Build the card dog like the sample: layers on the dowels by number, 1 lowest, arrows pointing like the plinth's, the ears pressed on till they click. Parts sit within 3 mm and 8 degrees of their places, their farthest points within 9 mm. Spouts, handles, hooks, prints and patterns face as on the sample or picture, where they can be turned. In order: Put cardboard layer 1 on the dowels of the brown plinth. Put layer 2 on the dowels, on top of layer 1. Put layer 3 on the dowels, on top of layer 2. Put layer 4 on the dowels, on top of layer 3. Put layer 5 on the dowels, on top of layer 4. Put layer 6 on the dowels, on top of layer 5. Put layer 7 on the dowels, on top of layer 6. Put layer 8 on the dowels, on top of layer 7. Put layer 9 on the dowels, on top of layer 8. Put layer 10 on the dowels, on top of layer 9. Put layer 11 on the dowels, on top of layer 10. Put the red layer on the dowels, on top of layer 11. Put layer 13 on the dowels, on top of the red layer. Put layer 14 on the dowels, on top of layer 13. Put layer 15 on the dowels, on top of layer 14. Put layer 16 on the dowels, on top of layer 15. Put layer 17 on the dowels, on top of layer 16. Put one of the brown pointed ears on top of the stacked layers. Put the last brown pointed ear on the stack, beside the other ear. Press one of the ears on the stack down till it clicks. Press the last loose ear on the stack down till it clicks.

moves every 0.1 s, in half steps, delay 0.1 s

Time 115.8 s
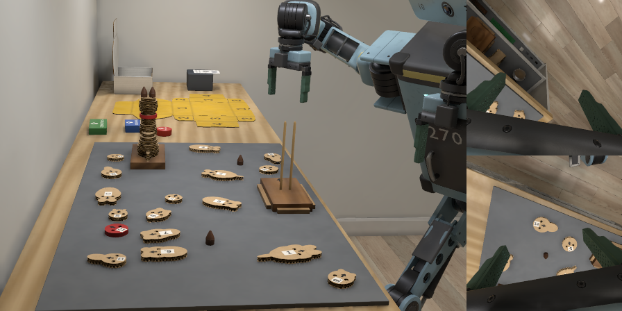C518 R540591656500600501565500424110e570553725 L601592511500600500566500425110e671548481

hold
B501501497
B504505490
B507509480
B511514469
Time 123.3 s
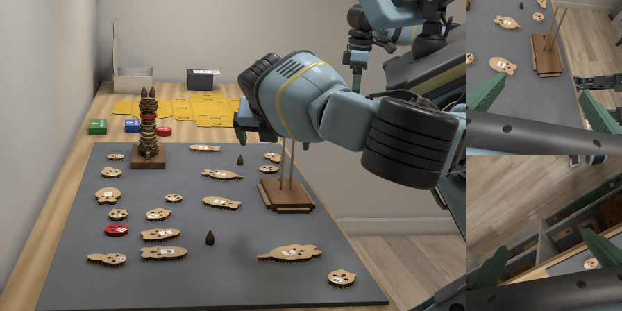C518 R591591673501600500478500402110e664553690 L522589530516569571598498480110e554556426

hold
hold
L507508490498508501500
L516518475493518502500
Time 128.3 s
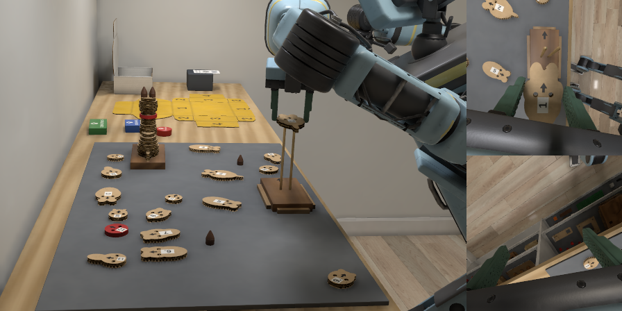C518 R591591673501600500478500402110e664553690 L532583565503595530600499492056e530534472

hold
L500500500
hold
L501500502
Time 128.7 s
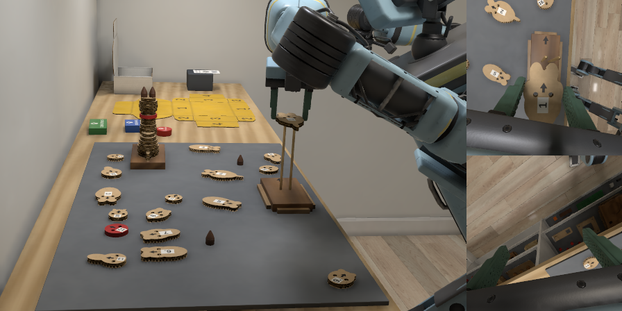C518 R591591673501600500478500402110e664553690 L532583567502595531600500494056e529534474

L502502513
L504502528500498500500
L506504543
L506506550
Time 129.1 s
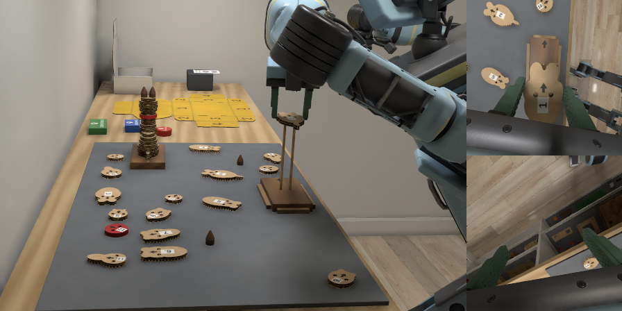C518 R591591673501600500478500402110e664553690 L533584571502595530600500495056e529534477

L506506543
L505504533
L504504522
L502506513
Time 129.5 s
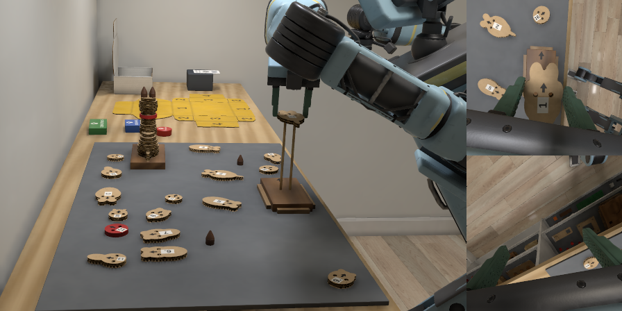C518 R591591673501600500478500402110e664553690 L534585580502595530600500494056e528533486

L500510506
L501512502
L500514500
L500514500
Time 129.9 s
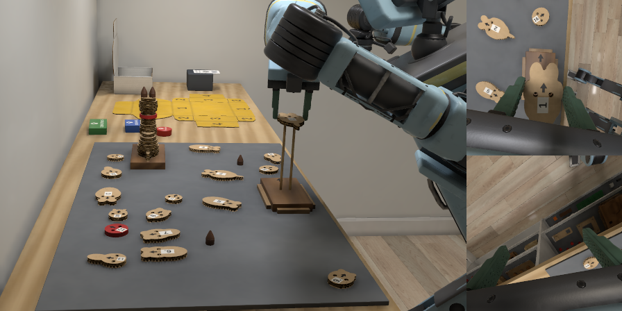C518 R591591673501600500478500402110e664553690 L534587582502595531600500495056e527534488

L500510500
hold
hold
hold
L500506500
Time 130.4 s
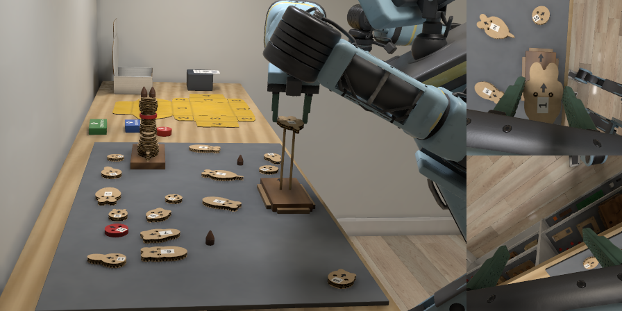C518 R591591673501600500478500402110e664553690 L534589581502595531600500495056e527535488

L500512500
L500516500
L500514500500500500510
L500508500500500500506
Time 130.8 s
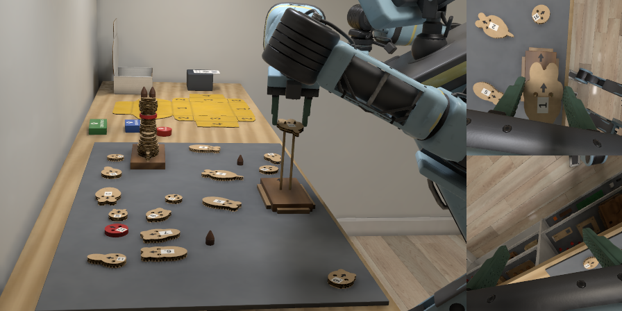C518 R591591673501600500478500402110e664553690 L534591581502595531600500495056e526535488

hold
hold
L500498500
L500486500e506486500
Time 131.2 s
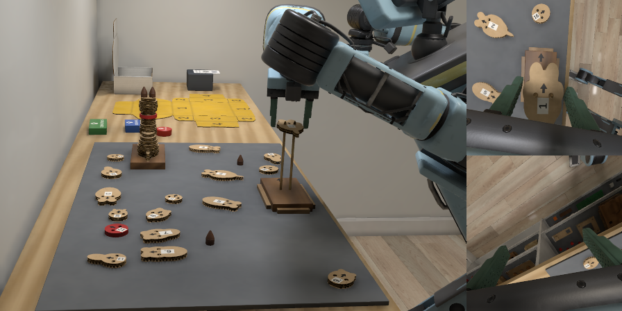C518 R591591673501600500478500402110e664553690 L534591581502595531600500495062e526536488

L500472500504500501500
L501474498525500499500
L501486496547500495475
L500494494559500497500
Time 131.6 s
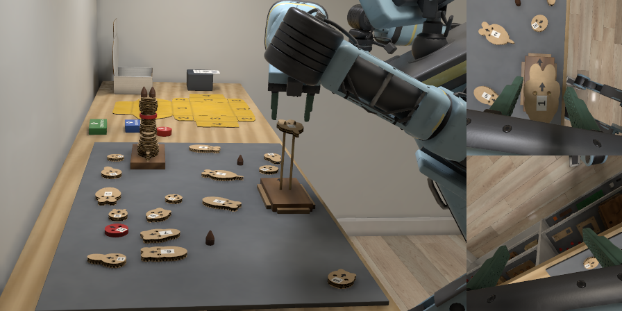C518 R591591673501600500478500402110e664553690 L534587581502591542600500495061e527535484

L500498494557500496476
L501498496536500498500
L501502498513500500500
L501510502
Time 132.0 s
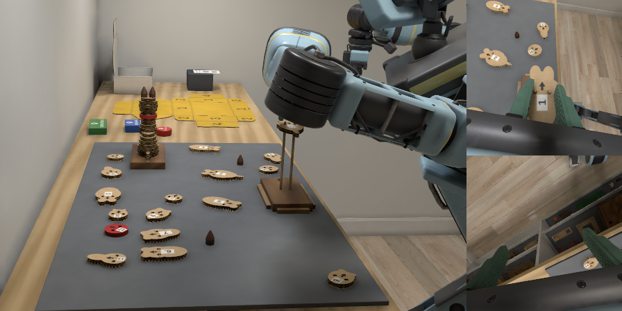C518 R591591673501600500478500402110e664553690 L534586580503572569600501495031e526547466

L499522502
L500536500e497508503
L501550498e495518503
L500568500e491528502
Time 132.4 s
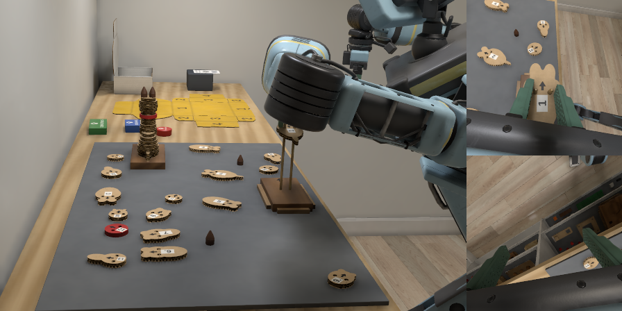C518 R591591673501600500478500402110e664553690 L534592580503572570600501495031e526549466

L500584500e489536507
L500590500e489538509
L499592502e487544509
L499586502e489546509
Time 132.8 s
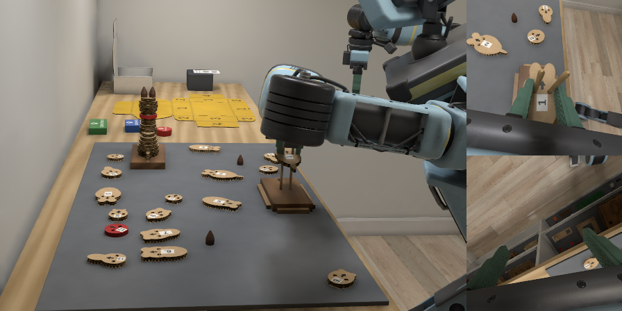C518 R591591673501600500478500402110e664553690 L534608580503572570600500495031e524556466

L499578502e491546510
L499562502e493538508
L498546501e496524507
L498536499
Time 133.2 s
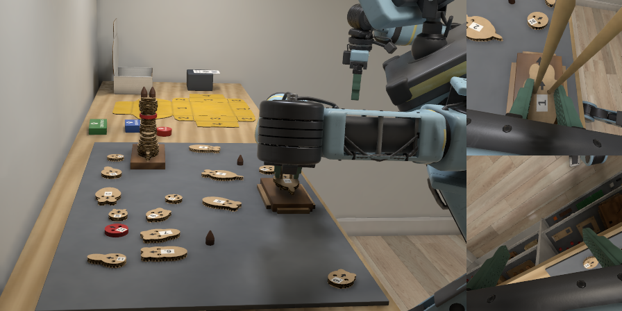C518 R591591673501600500478500402110e664553690 L534622580503572569600500495031e522565468

L498524499
L498514499
hold
hold
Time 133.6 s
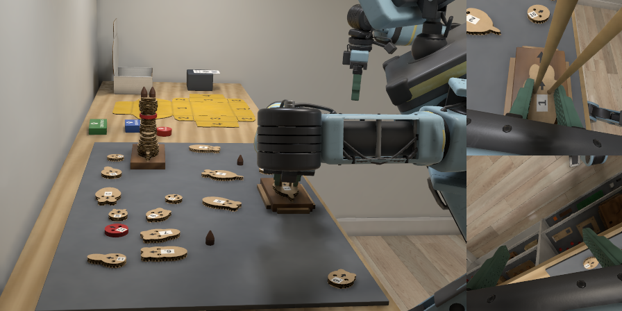C518 R591591673501600500478500402110e664553690 L534625580503572570600500495031e522567468

L498506499498500499500
R494502498498502501500
R489504495491504502500
R480508492485508500500e481524515
R470510489481512501500e471534520
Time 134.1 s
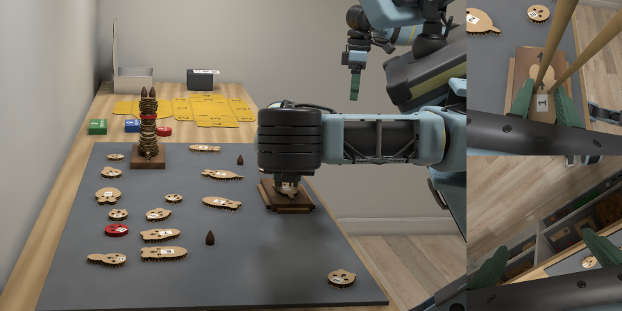C518 R590591672500600496476496403110e663553690 L534625580504572570600500495031e522567468

R463512485477514501500e465532519
R456512479471516500500e456538520
R448512472468516497500e443540523
R441510468467518492500e435538522
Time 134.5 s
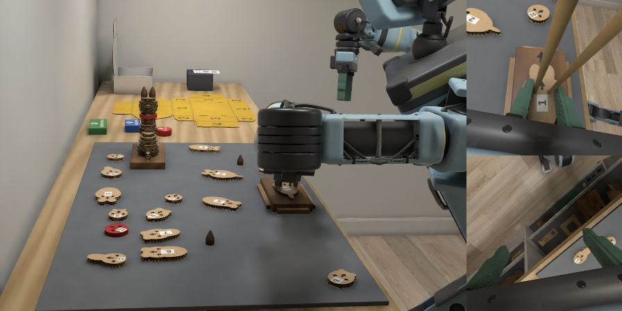C518 R581594668499597477465478409110e655561695 L534625580504572570600500494031e522568468

R436508464466520488500
R431506458467518486500
R427504451468516482500e411530511 Le498500501
R424500446471516477500e404518507
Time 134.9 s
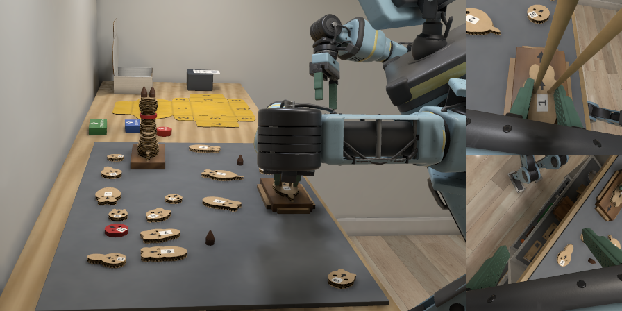C518 R567595659503588453450460423110e639569699 L534625580504572570600500494031e522567468

R424496442477516472500e400510499
R427496438480516469500e396504492
R429492437485514468500e404498486
R431490438490514470500e402488479
